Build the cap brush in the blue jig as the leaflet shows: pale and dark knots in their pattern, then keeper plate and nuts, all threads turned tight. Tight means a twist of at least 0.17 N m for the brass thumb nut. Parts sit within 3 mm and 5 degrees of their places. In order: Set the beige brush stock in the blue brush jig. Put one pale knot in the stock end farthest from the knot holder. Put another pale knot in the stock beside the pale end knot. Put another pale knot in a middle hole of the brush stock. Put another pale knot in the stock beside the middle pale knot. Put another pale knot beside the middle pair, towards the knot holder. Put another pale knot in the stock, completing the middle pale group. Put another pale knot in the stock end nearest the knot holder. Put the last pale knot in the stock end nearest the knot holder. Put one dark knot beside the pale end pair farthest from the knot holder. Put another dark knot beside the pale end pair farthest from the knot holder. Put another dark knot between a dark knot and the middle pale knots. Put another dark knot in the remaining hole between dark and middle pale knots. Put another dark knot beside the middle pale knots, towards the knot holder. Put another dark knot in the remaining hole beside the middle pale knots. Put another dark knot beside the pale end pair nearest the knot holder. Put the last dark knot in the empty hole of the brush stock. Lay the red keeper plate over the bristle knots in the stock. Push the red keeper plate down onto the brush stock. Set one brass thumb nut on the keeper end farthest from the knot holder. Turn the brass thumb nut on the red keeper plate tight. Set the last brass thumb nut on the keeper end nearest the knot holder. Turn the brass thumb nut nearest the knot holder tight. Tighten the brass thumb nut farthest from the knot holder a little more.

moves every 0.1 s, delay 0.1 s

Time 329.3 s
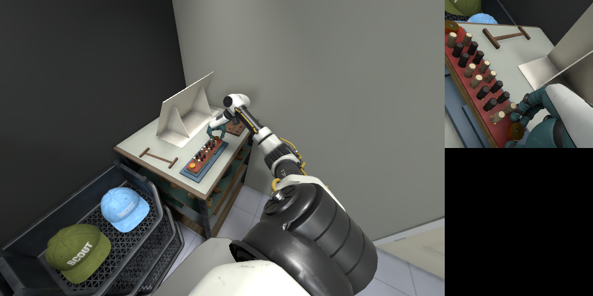C546 R496633403500600500400500503026t514527624i524568626m506567625r490541564l478539558e553596332 E454545

R501499499
Rt501505500i500493500m500495500
Rt500501500i500499500m500499500
R502499499500509500500t500509498i499496499m500496498r500500499l501500499
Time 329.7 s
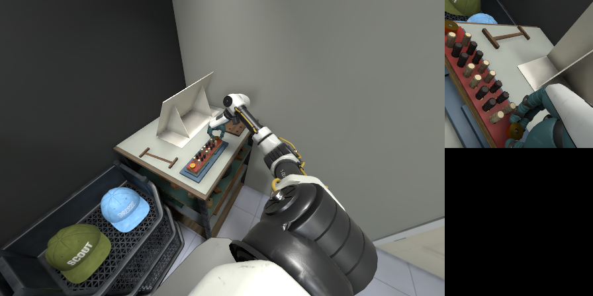C546 R496633403500600500400500503019t515530625i524563626m506564626r490540566l478539560e553596332 E454545

R502500499500526500500t501517494i498492497m499492496r500500497l501500497
R502499498500540500500t502523492i498489496m499489495
R501499497501546500500i498488496r500500497l501500497
R500499498501547500500i498487495m500488495r500500497l501501497
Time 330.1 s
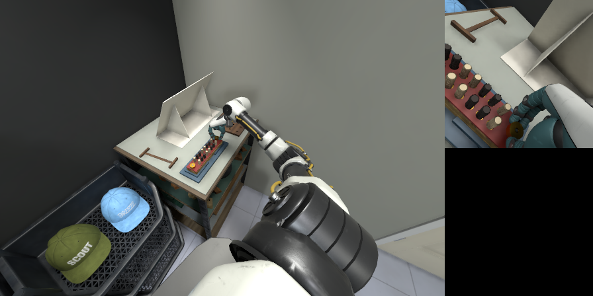C546 R497633403500600500411501546016t515533624i524563626m506564625r490540563l479539557e563598327 E454545

R500499498501548500500
R500499498501551500500t502520493i497488496m500489496r500500497l500500498
R500498498501550500500r500501497l500500498
R500498498501534500500t502521492i497488496l500500498
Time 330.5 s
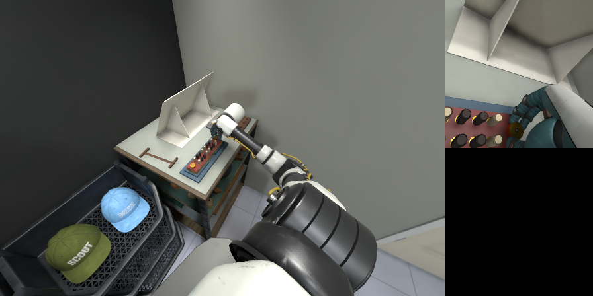C546 R496633403500600500459500591016t515532624i524563625m506563625r490540559l479540554e556609321 E454545

Rr500501498l500501498
Rt503519493i498489496m500490496r500501498
R501498499500500500500t503517495i498490497m500491497l500501499
Rt503519493i498489496m500490496r499501499l500501499
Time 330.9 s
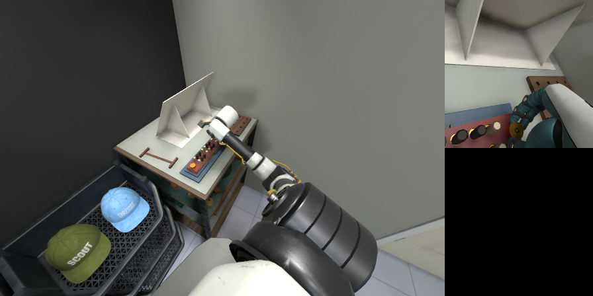C546 R496633403500600500471500596016t514532624i524562625m506563625r490541557l478541552e553612320 E454545

Rt503520493i498488496
R501498499500497499500t501510497i499494498m500495498r500501500
R501498499500494500500t499500500i500501500m500501500r501500500l500499501
R501499499500480500500t500498500i499503500m500503500
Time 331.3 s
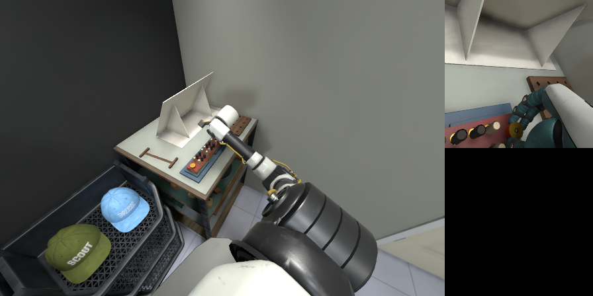C546 R496633403500600500468500595017t515531624i525563625m506563625r490542557l478541551e554611320 E454545

R501499499500463500500t500497500i499504500m500504500
R501499499500452500500
R501499499500451500500i500502500
R500498498500452501500
